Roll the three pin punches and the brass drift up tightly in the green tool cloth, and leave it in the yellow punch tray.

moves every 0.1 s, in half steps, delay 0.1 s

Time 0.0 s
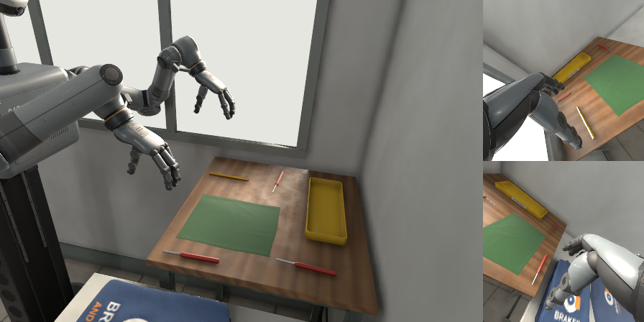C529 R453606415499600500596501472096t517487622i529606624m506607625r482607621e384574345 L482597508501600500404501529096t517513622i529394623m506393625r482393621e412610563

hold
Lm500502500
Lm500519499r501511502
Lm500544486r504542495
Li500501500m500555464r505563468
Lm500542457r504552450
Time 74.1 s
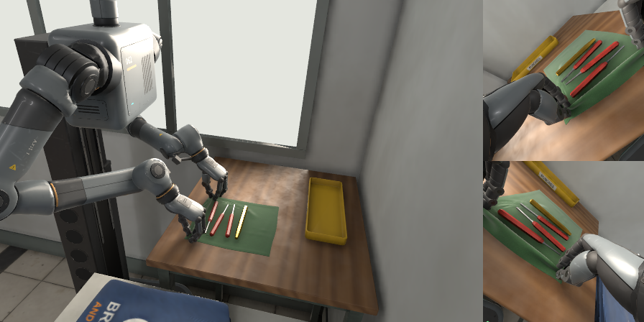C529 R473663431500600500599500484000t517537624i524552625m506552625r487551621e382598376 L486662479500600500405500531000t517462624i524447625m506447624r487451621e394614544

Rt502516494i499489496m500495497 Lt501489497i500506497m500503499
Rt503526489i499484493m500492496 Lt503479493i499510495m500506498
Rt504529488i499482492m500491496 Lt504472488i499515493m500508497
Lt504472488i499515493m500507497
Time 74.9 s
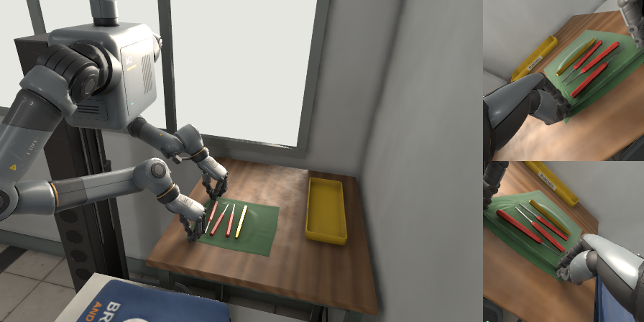C529 R474662431500600500599500484000t517539624i524551625m506551625r487548621e383598376 L487661479500600500405500531000t516462624i524450625m506450624r487452621e395615544

R536464491 L537466493e549516499
R531474492 L531476494i499516493m500508496e548514507
R521484495 L523484497e535508507
Le518504503
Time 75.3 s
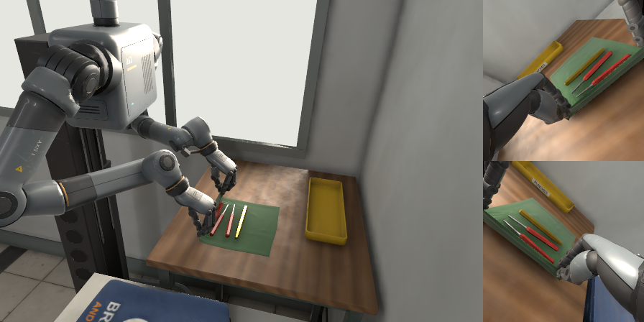C529 R481655429500600500599500484000t517539624i524551625m506551625r487548621e388600375 L494654477500600500405500532000t516462624i524450625m506450624r487452621e404618543

R502498498
L498500500
hold
hold
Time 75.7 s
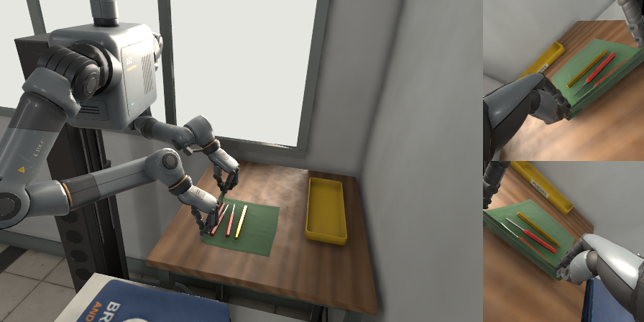C529 R482654429500600500599500484000t517539624i524551625m506551625r487548621e389600375 L496653477500600500405500532000t516462624i524450625m506450624r487452621e406619544

hold
hold
R498500500
hold
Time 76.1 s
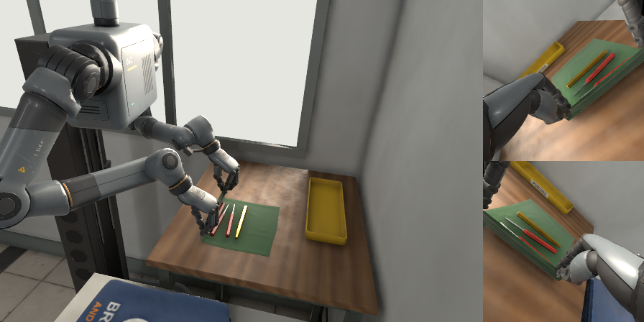C529 R482654429500600500599500484000t517539624i524551625m506551625r487548621e389600375 L496653477500600500405500532000t516462624i524450625m506450624r487452621e406619544

hold
R519496495 L519496497500498500500
R538492491 L538494491e547508499
R550494489 L550496487e568510508
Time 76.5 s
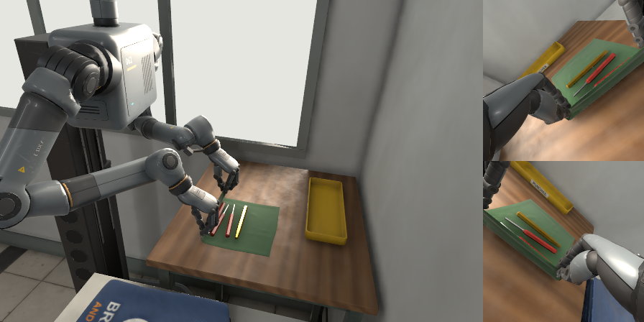C529 R484653428500600500599500484000t517539624i524551625m506551625r487548621e390600375 L497653477500600500405500532000t516462624i524450625m506450624r487452621e408619543

R556498488 L558500488e563508497
R556504488 L556504488e552506487
R550510487 L550510487498500500500e555502496
R546514486 L546516490e557500508
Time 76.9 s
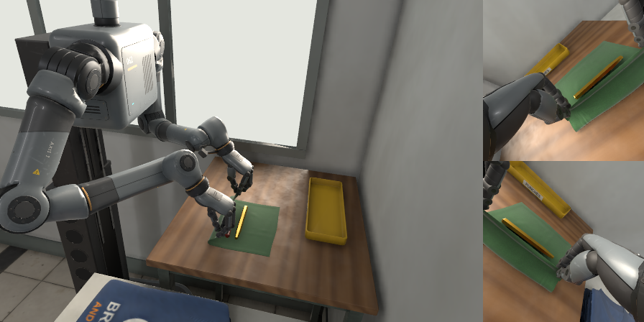C529 R495653426500600500599500484000t517539624i524551625m506551625r487548621e399603375 L509653474499600500405499532000t516462624i524450625m506450624r487452621e421621542

R542518490 L542520492e548498505
R533522493 L533524495
R523524493500500498500 L525526495
R515522494 L517522496
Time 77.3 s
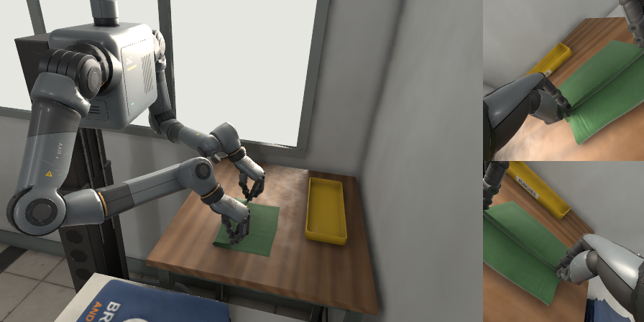C529 R504657424499600500599501484000t517539624i524551625m506551625r487548621e406606376 L518657472499600500405500532000t516462624i524450625m506450624r487452621e431621542

R511518495 L510518497
R507512497 L506512499
hold
hold
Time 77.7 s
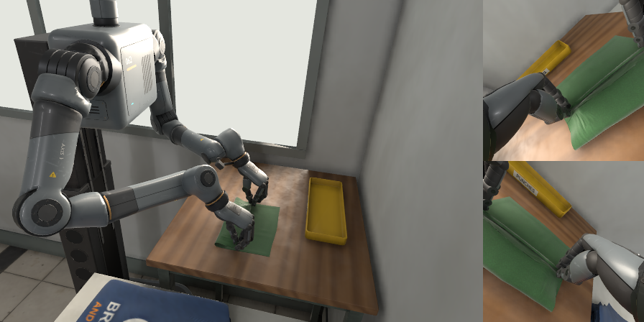C529 R507661423500600500599500484000t517539624i524551625m506551625r487548621e407607377 L521661471500600500405500532000t516462624i524450625m506450624r487452621e433621541

hold
hold
R500498500 L500498502t504472488i499515493m500507496
R500496500t502519492i499489495m500497497r500504501 L500496502t502489497i500499500m500493502r499488503
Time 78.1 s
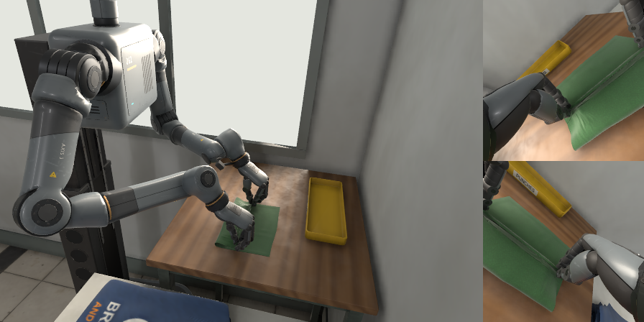C529 R507661423500600500599500484000t517539624i524551625m506551625r487548621e407607377 L521661471500600499405500531000t516462624i524450625m506450624r487452621e433621541

R500494500t501502498i500505500m500506499r499510501 Lt500523503i503469504m500466504r497467505
Rt500491500i501511500m500514501r499515501 L500496500t501544500i505449500m500453502r495448500
R500494500t500488500i501514500m500512500r499510500 L500492500t501550498m500456498r496459498
R500488502t500488501i501511499m500509500r499507499 L500488498i503474495
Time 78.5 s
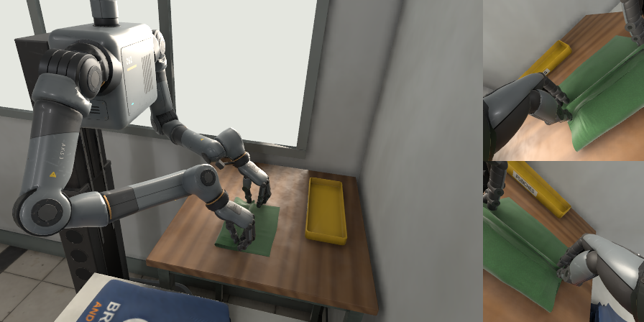C529 R507660423500600500599500484001t517539623i524556625m506557624r487556622e407606376 L521660471500600500405500531040t516479627i526423629m506421629r485421626e433621541

R497470506t500495500i500505499m500503499r500505499e505494491 L502476500i501490497m500489497r499490497
R494458513502500502500m500501500 L508462503500498500500m500496499
R483464546507502507500 L528454516500496500500
R471480579512504512500 L550454529500494500500
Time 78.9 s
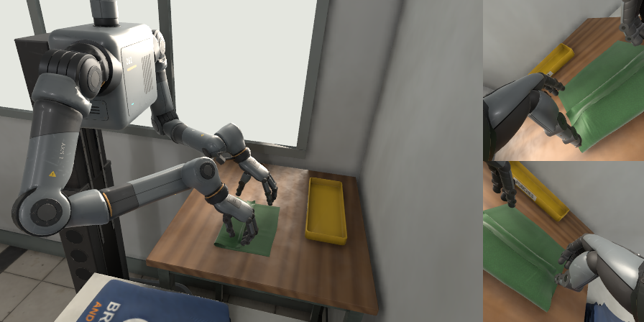C529 R506655424500600500599500484021t517529623i525566624m506565624r486565621e408606375 L521655471500600500405500531096t517511622i529396624m506396625r482396622e434621541

R464494596514506514500 L569464540502494500500
R464504598514506514500 L573474543502494500500
R467506586514504512500e508524542 L565482538500494500500
R470506570513504510500e507518533 L554484530500494498500
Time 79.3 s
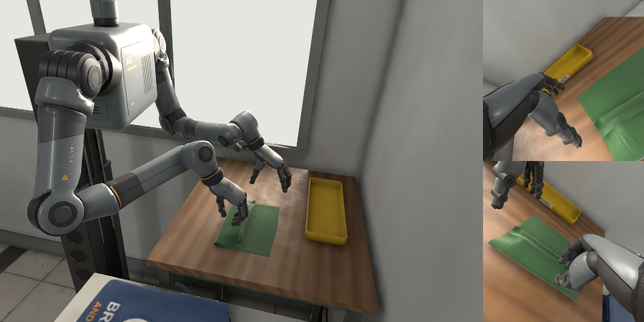C529 R499652443491599511597511481021t517529623i525566624m506565625r486565621e410612385 L535647479500600500404500527096t517511622i529396624m506395625r482395621e443619541

R476504551509504507500 L538488520
R485502534507502505500 L523492511500498500500
R493500517 L511496506500498500500
hold
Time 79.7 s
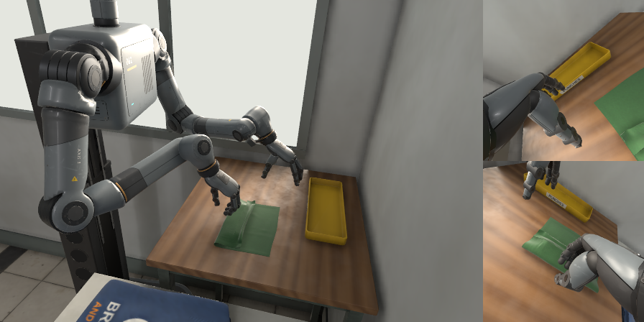C529 R494653455486597518596518479021t517529623i525566624m506565625r486566621e411615391 L543644484500600500403500524096t517511622i529396624m506395625r482395621e449618541

L500500500
hold
hold
Rt508489500i500495500m500494500r501495500
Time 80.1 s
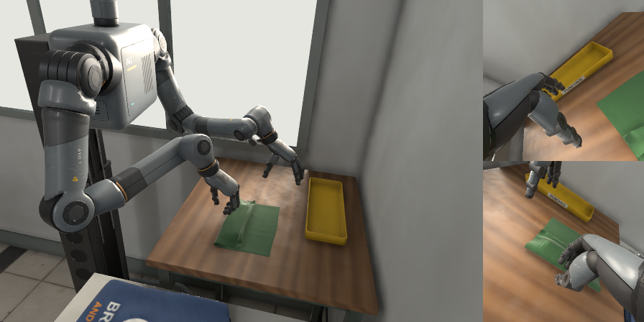C529 R494653456485597519596519479021t517529623i525566624m506565625r486566621e411616391 L544644484500600500403500523096t517511622i529396624m506395625r482395621e449618541

Rt508476501i499490497m500490496r501490496
Rt508477502i499490497m500490496r501490496
Rt509478499i499490496m500490495r501490496
Rt510478497i499490496m500491495r501491495
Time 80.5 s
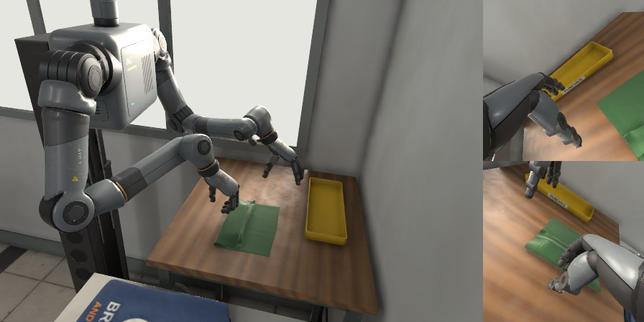C529 R494653456485597519596519480031t524509625i524557622m506557622r486557618e411616391 L544644484500600500403500523096t517511622i529396624m506395625r482395621e449618541

Rt510479494i499490495m500491494r501491495
Rt511483494i499491495m500491494r501491494
Rt511483491i499491495m500492494r501492494
Rt511485491i500493495m500492493r501492494
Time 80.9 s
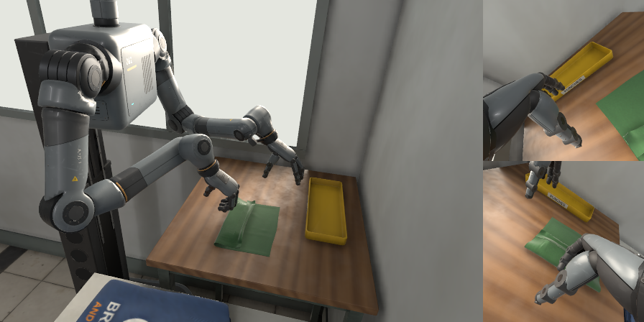C529 R494653456485597519596519480044t537485620i524545617m506546615r487546612e411616391 L544644484500600500403500523096t517511622i529396624m506395625r482395621e449618541

Rt508488491m500493493r501492493
Rt505493494i500498497m500495494r501493493
Ri500498497m500497495r500495494
Rm500498496r500497496
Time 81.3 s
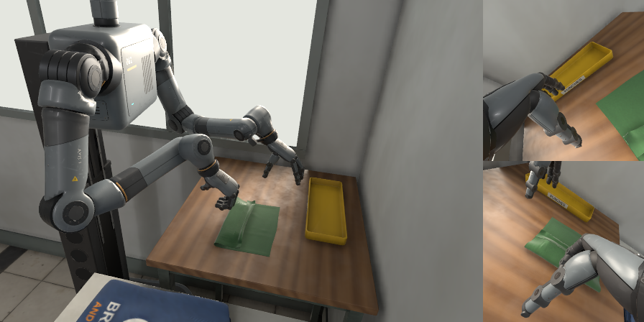C529 R494653456485597519596519480052t548469610i523538611m506536607r488536604e411616391 L544644484500600500403500523096t517511622i529396624m506395625r482395621e449618541

Ri500498497m500499496r500498496
Ri500499497m500499496
Ri500499497r500499497
Ri500499497m500500496r500500497
Ri500499497r500500497
Ri500499497m500500497r500500497
Ri500499497m500500497r500500497
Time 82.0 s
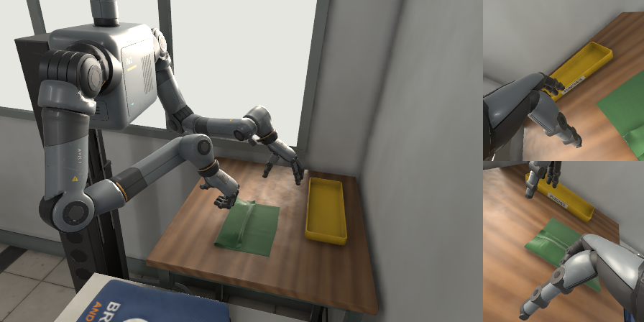C529 R494653456485597519596519480050t549468609i523535604m506534597r488532594e411616391 L544644484500600500403500523096t517511622i529396624m506395625r482395621e449618541

Ri500499496m500500496r500500497
Rr500500497
Ri500499497m500500497r500500497
Ri500499497
Ri500499496
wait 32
R498516500
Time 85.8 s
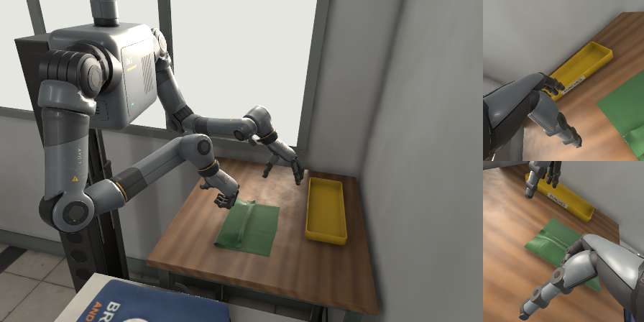C529 R494653456485597519596519480049t549468609i523533595m506534592r488532589e411616391 L544644484500600500403500523096t517511622i529396624m506395625r482395621e449618541

R498532502
R496538499
R496534499
R498530500
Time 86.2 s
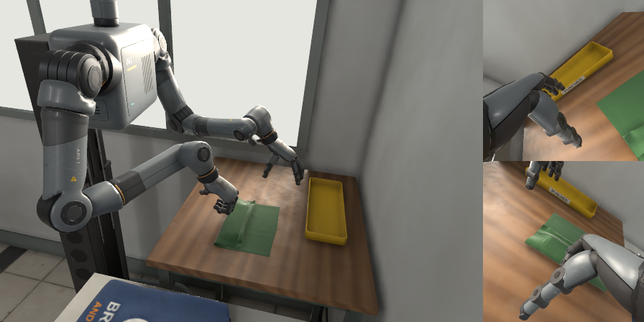C529 R493660456485597519596519480049t549468609i523533595m506534592r488532589e410616391 L544644484500600500403500523096t517511622i529396624m506395625r482395621e449618541

R500526500
R500522500
R500518500
R500510500
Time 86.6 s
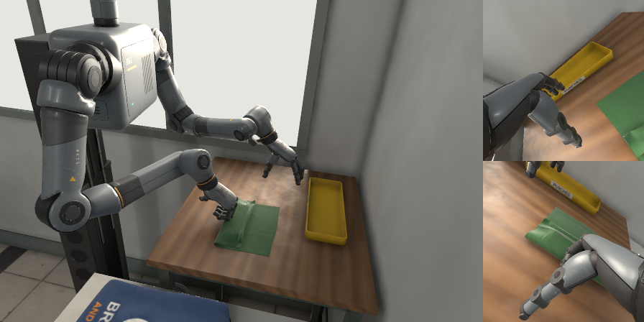C529 R493665456485597519596519480049t549468609i523533595m506534592r488532589e409616391 L544644484500600500403500523096t517511622i529396624m506395625r482395621e449618541

hold
hold
hold
R519504497
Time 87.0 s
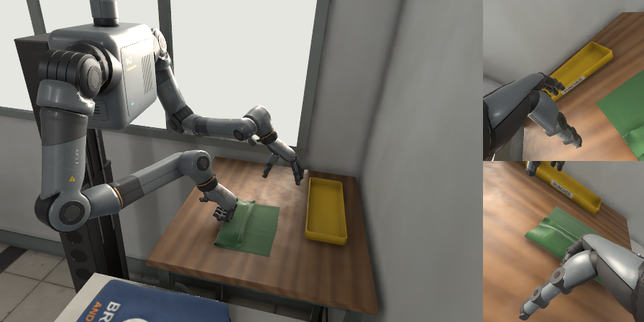C529 R493666456486597519596518480049t549468609i523533595m506534591r488532589e408616392 L544644484500600500403500523096t517511622i529396624m506395625r482395621e449618541

R538504491
R550504487
R555504486m500502502e544498500 L502502500
R557504486m500504504
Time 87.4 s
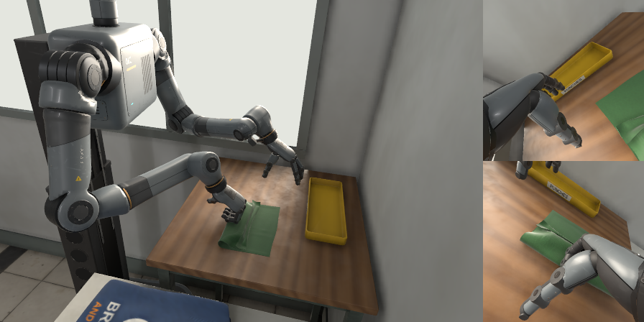C529 R501666454486597518596518480048t549468609i523533595m506533589r488532589e413616392 L544644484500600500403500523096t517511622i529396624m506395625r482395621e449618541

R557504486m500503504r500500501
R555504486m500503505
R555506486m500502503
R555506484
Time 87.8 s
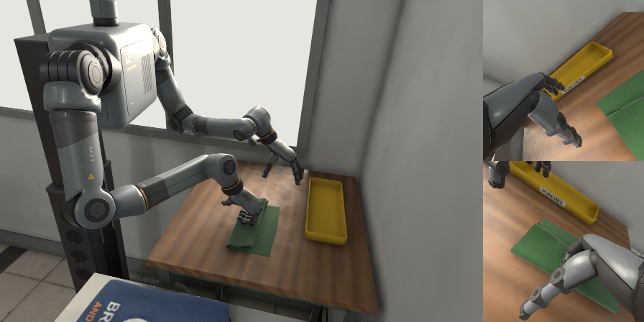C529 R513665451486597518596518480049t549468609i523533595m506534591r488532590e423616393 L544644484500600500403500523096t517511622i529396624m506395625r482395621e449617541

R555504484m500503503
R538486489m500504506
R521468495502500502500m500505508
R508462497m500502503
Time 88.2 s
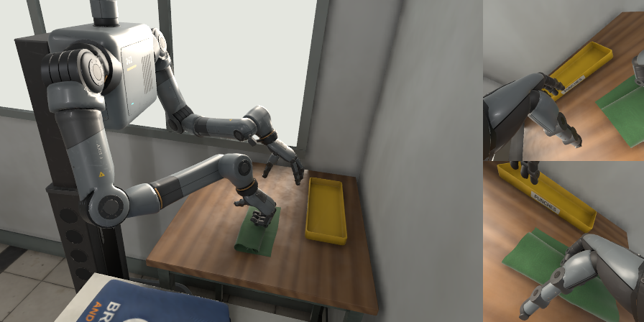C529 R522663449485597518596519480050t549468609i523533595m506536593r488532590e430615394 L544644484500600500403500523096t517511622i529396624m506395625r482395621e449617541

R500464500m500499498
R498478502m500497496e507496493
hold
hold
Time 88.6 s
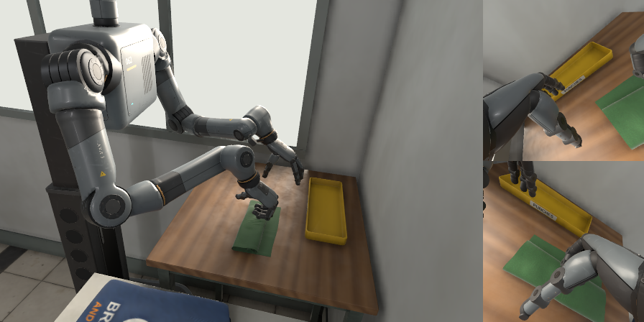C529 R523657449485597519596519480049t549468609i523533595m506535593r488532590e432614393 L544644484500600500403500523096t517511622i529396624m506395625r482395621e449618541

R500502498
hold
hold
hold
